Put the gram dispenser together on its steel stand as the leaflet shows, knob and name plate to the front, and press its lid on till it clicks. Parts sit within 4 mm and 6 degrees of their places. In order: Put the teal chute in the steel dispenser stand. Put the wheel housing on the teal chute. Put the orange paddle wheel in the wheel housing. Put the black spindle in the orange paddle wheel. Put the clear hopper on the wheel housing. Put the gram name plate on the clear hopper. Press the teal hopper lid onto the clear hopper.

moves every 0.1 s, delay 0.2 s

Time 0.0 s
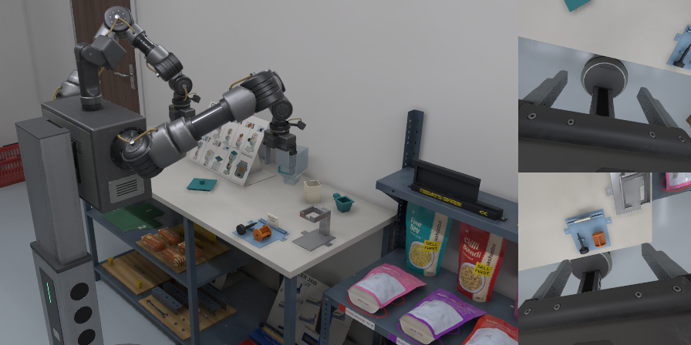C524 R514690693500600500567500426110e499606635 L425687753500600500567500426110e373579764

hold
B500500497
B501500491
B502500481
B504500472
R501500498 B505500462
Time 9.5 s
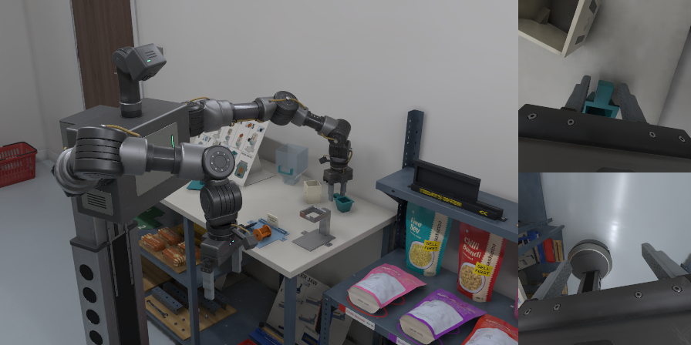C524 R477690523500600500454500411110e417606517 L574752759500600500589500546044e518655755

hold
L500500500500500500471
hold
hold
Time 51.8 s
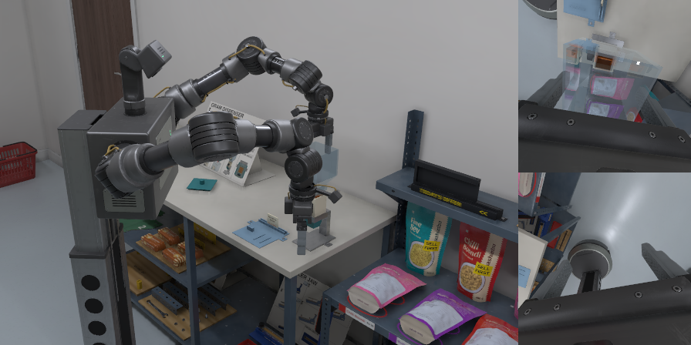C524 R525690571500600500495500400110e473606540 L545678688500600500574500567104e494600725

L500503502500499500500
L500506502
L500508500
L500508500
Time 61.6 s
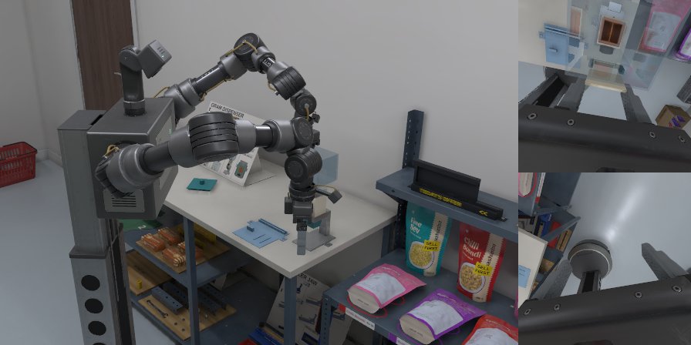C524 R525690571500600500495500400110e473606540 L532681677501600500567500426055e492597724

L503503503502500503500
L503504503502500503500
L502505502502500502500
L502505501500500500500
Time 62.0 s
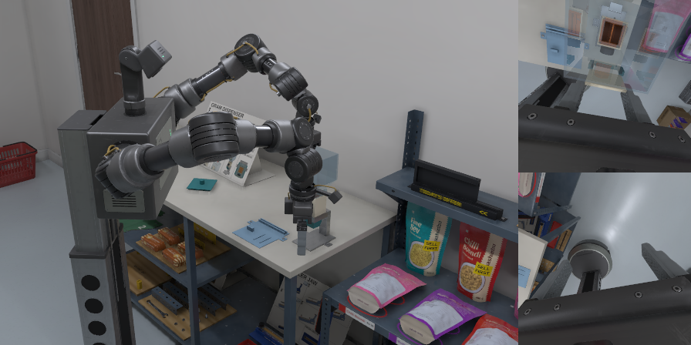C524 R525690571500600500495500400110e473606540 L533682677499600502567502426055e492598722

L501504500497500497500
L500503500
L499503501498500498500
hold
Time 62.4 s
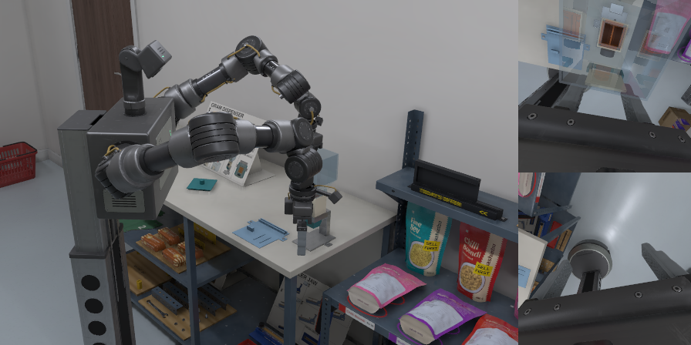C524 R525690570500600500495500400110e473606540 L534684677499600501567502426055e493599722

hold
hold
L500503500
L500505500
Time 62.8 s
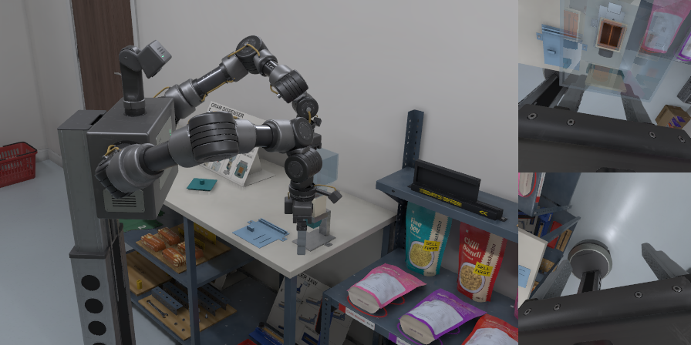C524 R525690571500600500495500400110e473606540 L534685678500600500567499426055e493600725

L500508500
L500511500
L499510500
L500506500
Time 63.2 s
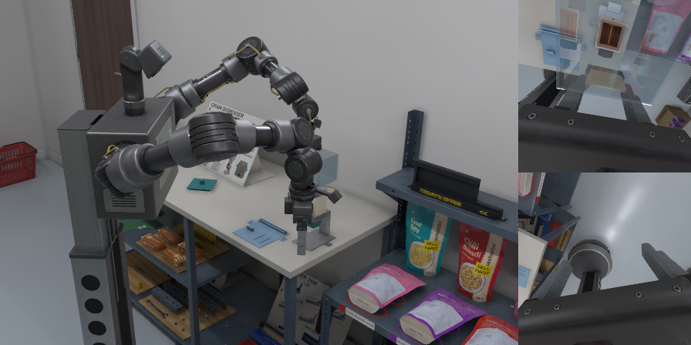C524 R525690571500600500495500400110e473606540 L534687677500600500567499426055e494601725

L500503500
hold
hold
hold
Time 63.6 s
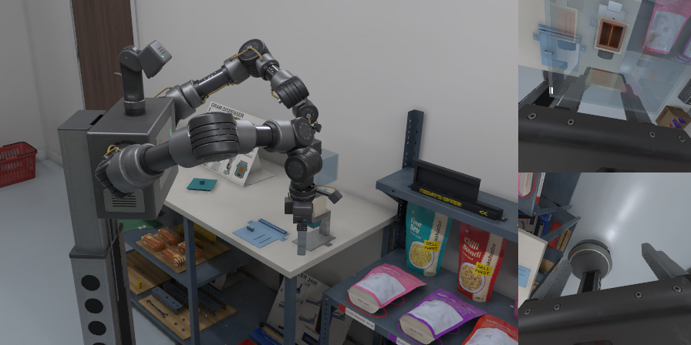C524 R525690571500600500495500400110e473606540 L534690677500600500568500426055e495602725

L500500500500500501517
hold
hold
hold
hold
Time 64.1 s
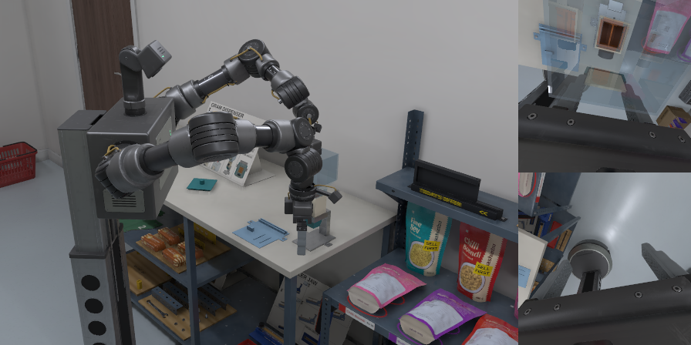C524 R525690571500600500495500400110e473606540 L534690677500600500567500426064e495603724

hold
L497499498
L491497493
L483494491
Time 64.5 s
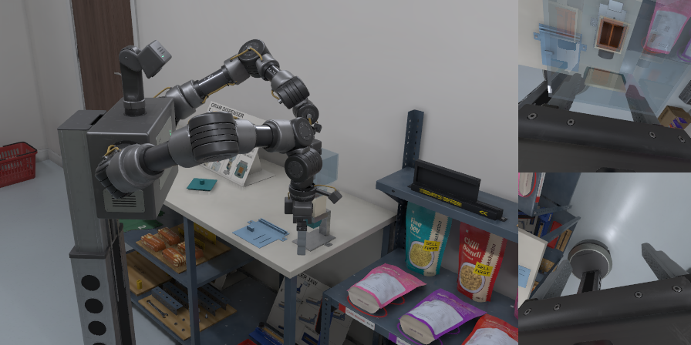C524 R525690571500600500495500400110e473606540 L534690677500600500567500426072e495603724

L473491493
L466491506
L464494526
L466498543
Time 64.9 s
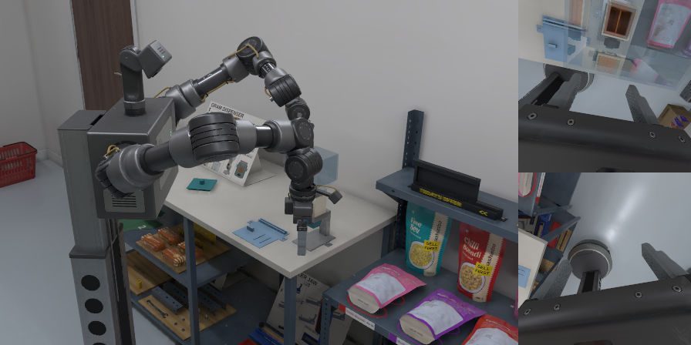C524 R525690570500600500495500400110e473606540 L525687675500600500567500426072e494600725

L470499551
L479500553e481497552
L493500553e481500546
L504501543
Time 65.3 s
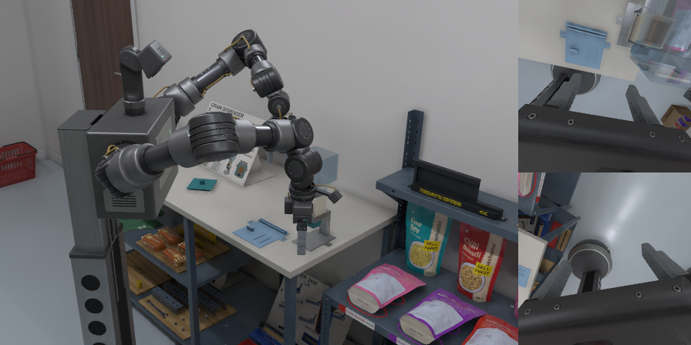C524 R525690571500600500495500400110e473606540 L512686692500600499567499426072e489598744

L509502531
L508502518
L504501507500500500500
hold
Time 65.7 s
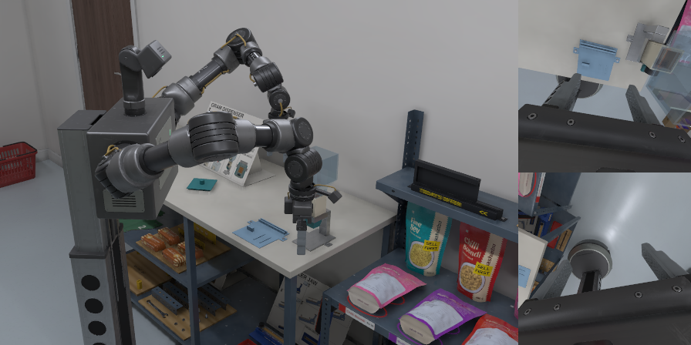C524 R525690571500600500495500400110e473606540 L514687708500600499568500426072e483599759

hold
hold
B500500501
B500500509
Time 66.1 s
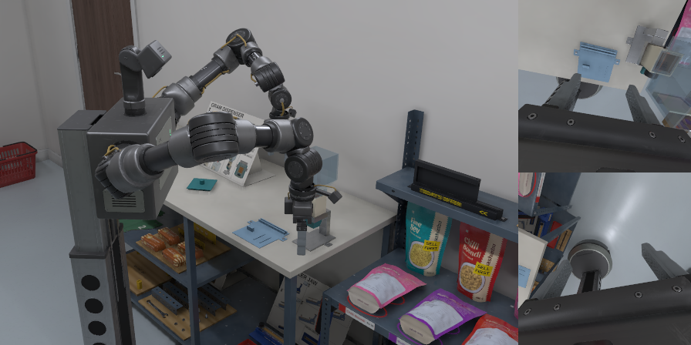C524 R525690570500600500495500400110e473606540 L514687709500600499567500426072e483599760

B500500523
B500500538
R500499503 L499500503 B500500552
R501499504 B500500563
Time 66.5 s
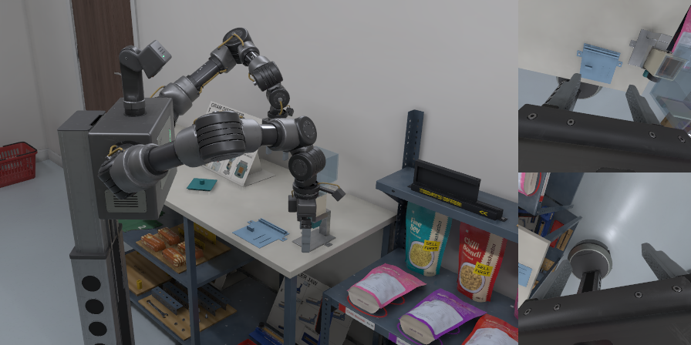C524 R528691576500600501499501400110e476606543 L512687714500600500571500429072e479599763

L499500503 B500500569
B500500571
B500500568
B500500562
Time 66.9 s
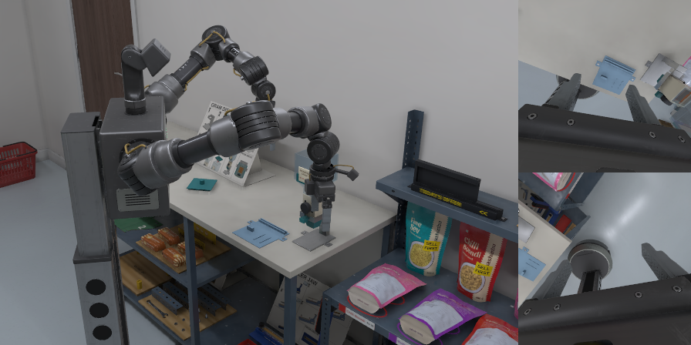C524 R542690605500600500518500402110e496606560 L499687737500600499583500444072e459599777

B500500553
B500500541
R500500499 B500500525
R500500498 L501500498 B500500510
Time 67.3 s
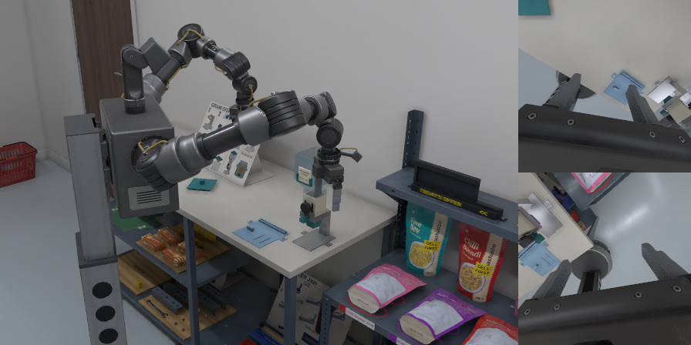C524 R548690632500600500535500406110e512606581 L483687754500600499591499459072e435599787

R500500496 L502499497
hold
hold
hold
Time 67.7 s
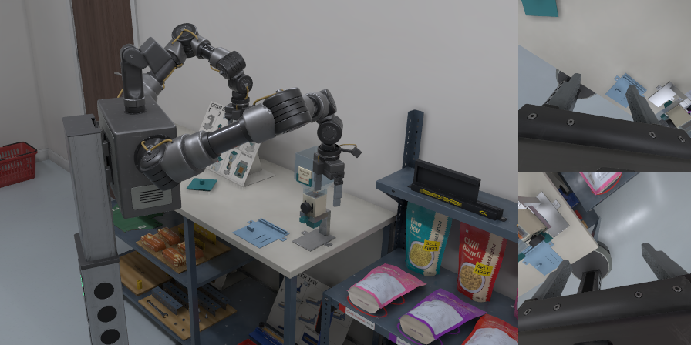C524 R549690636500600500538500407110e515606586 L480687756500600499593499462072e429599789

hold
hold
L500500499
hold
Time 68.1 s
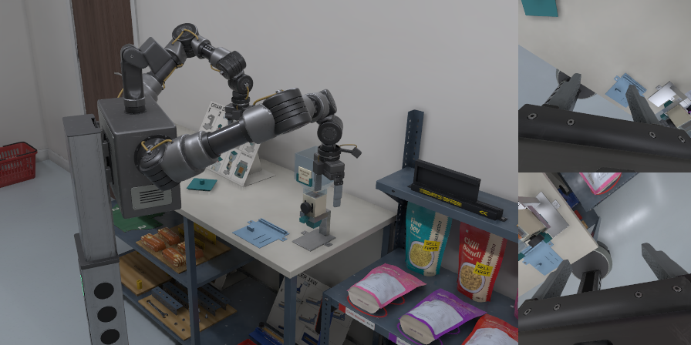C524 R549690636500600500538500407110e515606586 L480687757500600499593500462072e429599789

hold
L499501501500499500472
L496505505500496500500
L491511509500491500500
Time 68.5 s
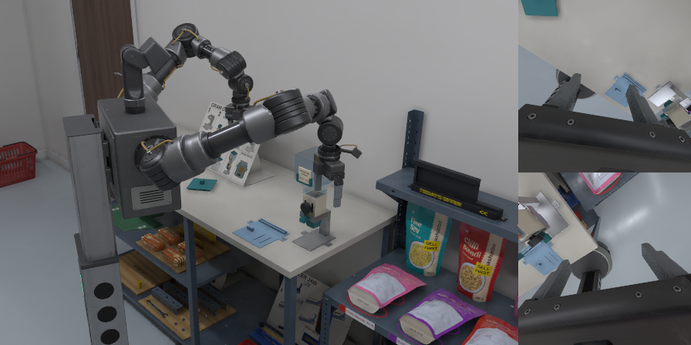C524 R549690636500600500538500407110e515606586 L480687756500600499593500462072e430599789

L483520517500482500500
L477529524500475500500
L472535530500470500500
L471537531500468500500
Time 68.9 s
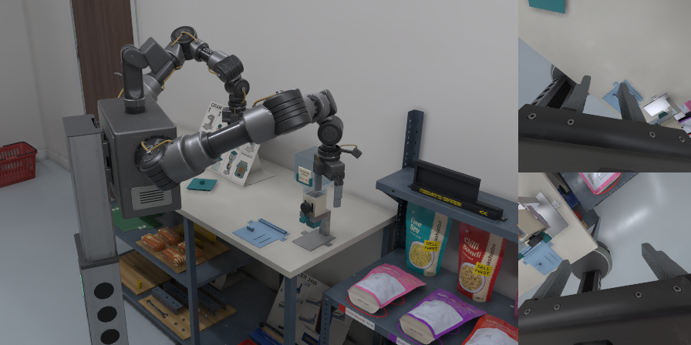C524 R549690635500600500538500407110e515606586 L475693761500600499598500480044e427603793

L470538531500467500500e474527525
L471537531500468500500
L470537531500467500500
L470537530501468500500
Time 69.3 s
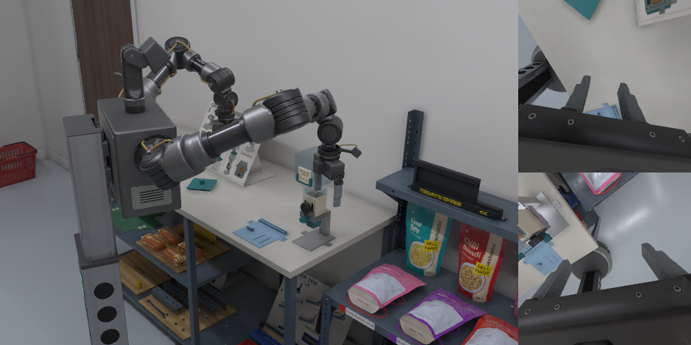C524 R549690636500600500538500407110e515606586 L464709774500600499597500526044e417614804

L470537531501468500500e466536519
L471537531500468500500e465537516
L471537531500467500500e466534512
L471537531501468500500e464533510
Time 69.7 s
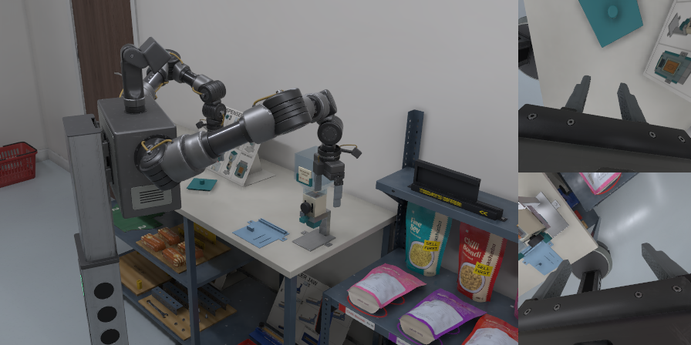C524 R549690636500600500538500407110e515606586 L451724787501600500574500567044e404628813

L471536530501469500500e465531507
L473533527500472500500e467530504
L480524520500478500500
L487515513500486500500
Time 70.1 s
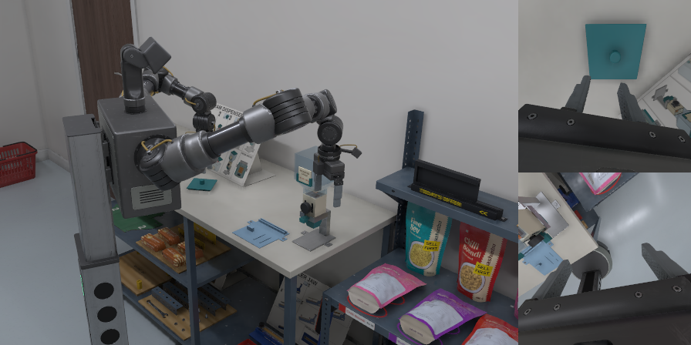C524 R549690636500600500538500407110e515606586 L440740800500600500537500593044e390642818

L495506506500494500500
L499502502501498500500
hold
L500500499
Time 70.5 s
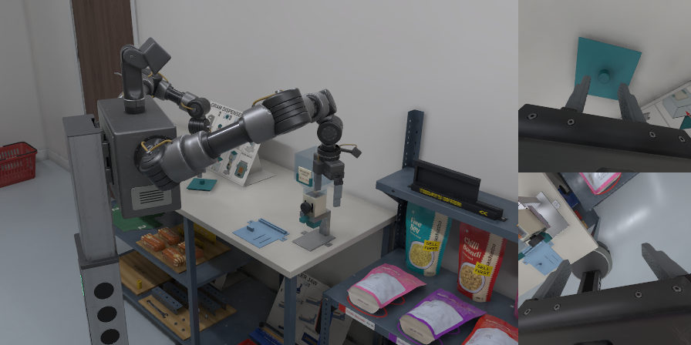C524 R549690636500600500538500407110e515606586 L435745805500600500519500598044e383648818

hold
L500502500
L500506500
L500513499
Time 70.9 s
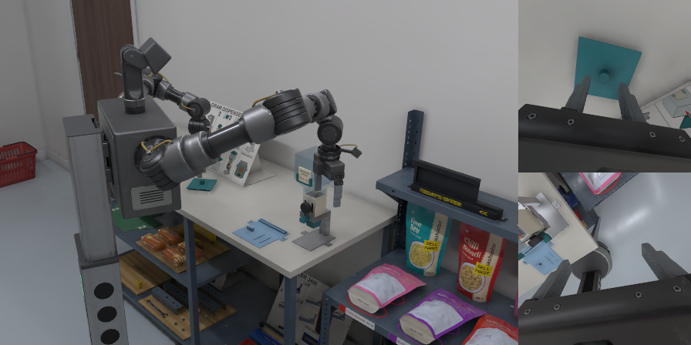C524 R549690636500600500538500407110e515606586 L435746805500600500519500598044e383648818

L500521499e506512501
Re500501500 L500522500e505514500
L500517500499500500500
L500509500
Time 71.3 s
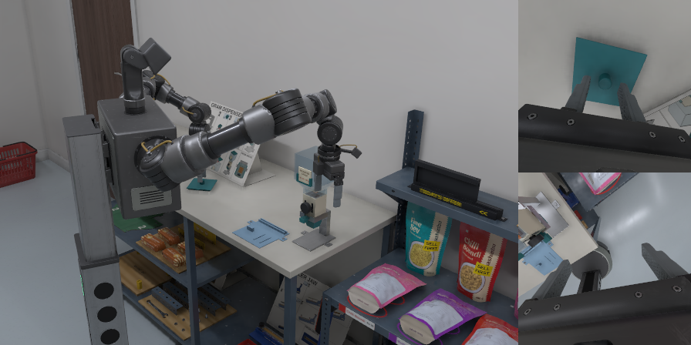C524 R549690636500600500538500407110e515606586 L435752805500600500519500598044e385650818

hold
hold
L500500499
L500500500500500500460
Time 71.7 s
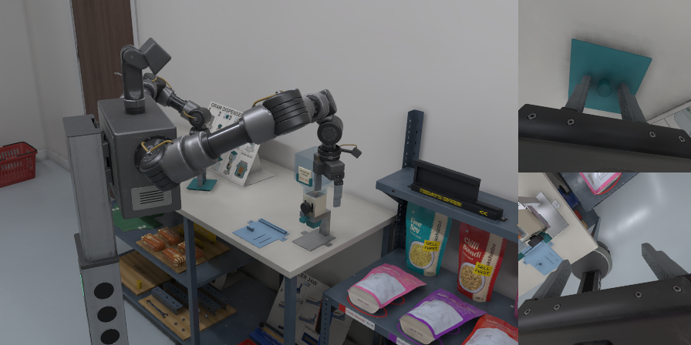C524 R549690636500600500538500407110e515606586 L435756805500600499519501598044e386653818

L500500500500500500460
L500500500500500500460
L500500500500500500463
hold
hold
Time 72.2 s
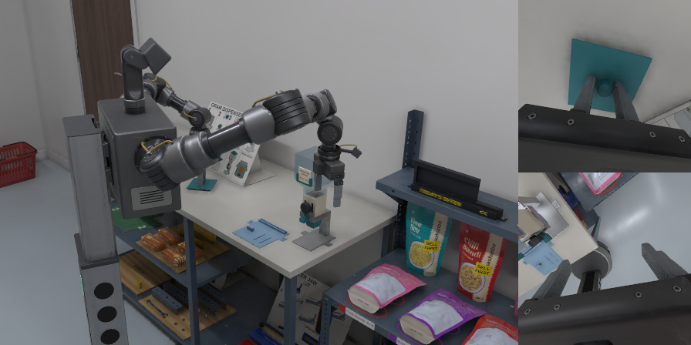C524 R549690636500600500538500407110e515606586 L435756805500600499519501598022e385653818

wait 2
L500494500
L500487500
L500476499
L500466499
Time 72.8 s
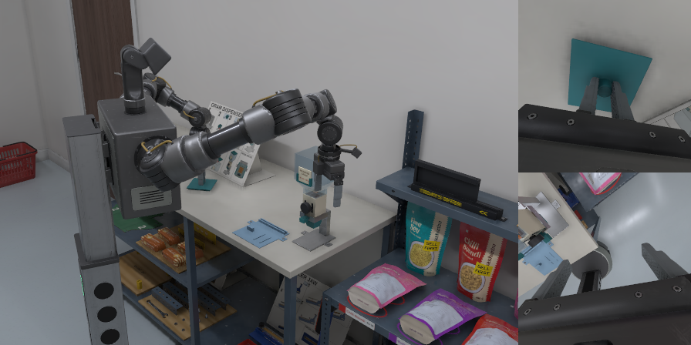C524 R549690636500600500538500407110e515606586 L435755805500600499519501598020e385653818

L500459500
L500457500
L500458500
L500462500e495483499
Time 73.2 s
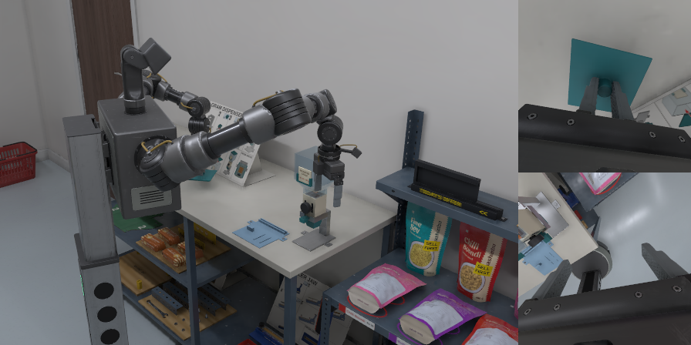C524 R549690636500600500538500407110e515606586 L435740805501600499519500598020e380647818

L500472500e498483499
L500482500
L500492500
L500497500
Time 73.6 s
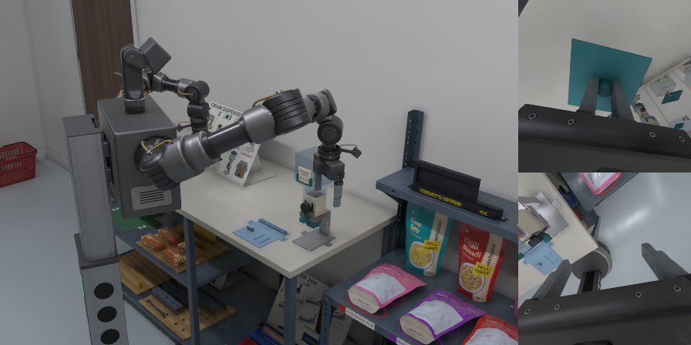C524 R549690636500600500538500407110e515606586 L435727805501600499519500598020e378642818

hold
hold
hold
B500500496
B500500485
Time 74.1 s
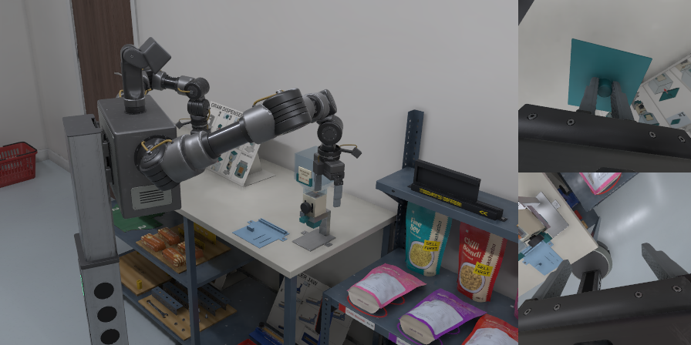C524 R549690636500600500538500407110e515606586 L435725805500600499519501598020e378641818

B500500469
R500500498 L502499498 B500500454
R501501496 B500500442
B500500434
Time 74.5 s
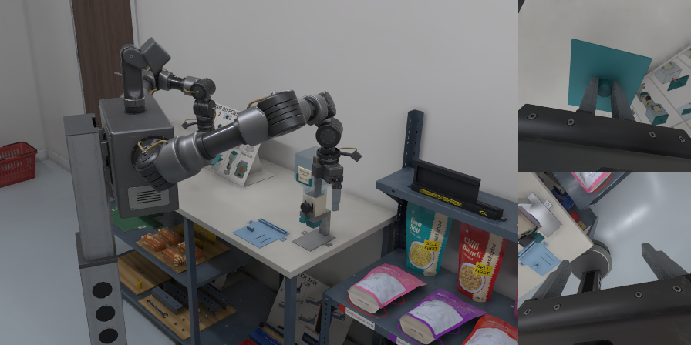C524 R547690627500600500532500405110e512606581 L444725803500600499525501597020e385641818

B500500431
R499499500 L500500500 B500500431
L500500500500501500500 B500500436
B500500445
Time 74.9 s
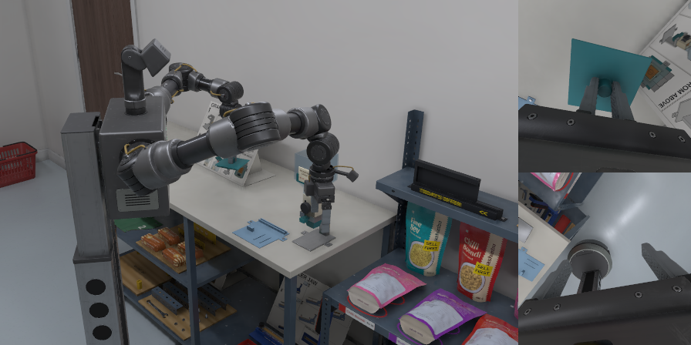C524 R538690595500600500512500401110e495606559 L473725788500600499544501590020e417641816

B500500457
L499500501 B500500472
R500499502 L498500502 B500500487
R500499503 L498500503500499499500
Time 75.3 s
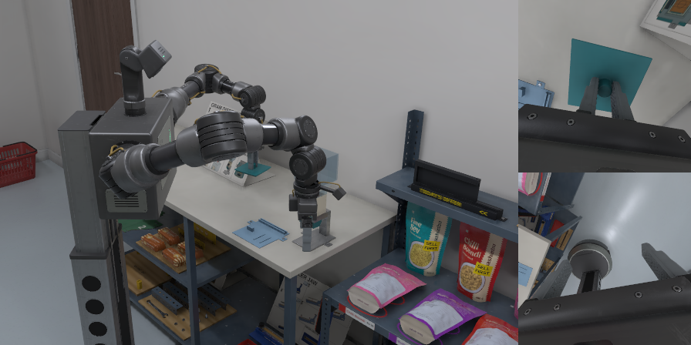C524 R526690572500600501497501400110e475606541 L493724774499600500559500581020e446641809

hold
R500500501 L500500501500500500500
hold
hold
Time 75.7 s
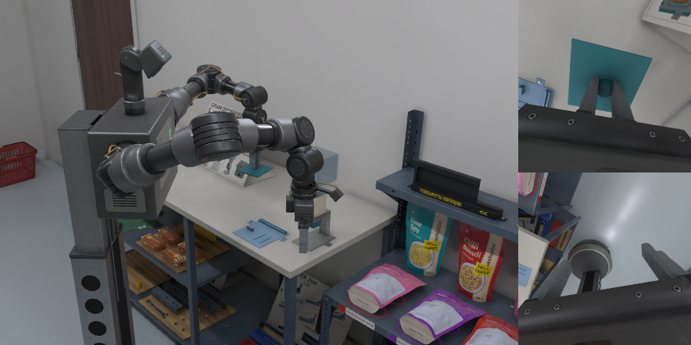C524 R526690573500600500496500400110e474606541 L493725774500600500558500581020e446642809

hold
L499500500
hold
hold
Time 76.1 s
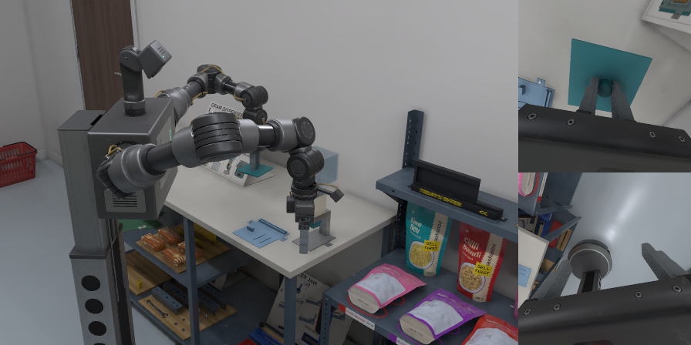C524 R526690572500600500496500400110e475606541 L493725774500600500559500581020e446641809

hold
L503495495
L506489490500501500500e510491495
L512479481e518479490
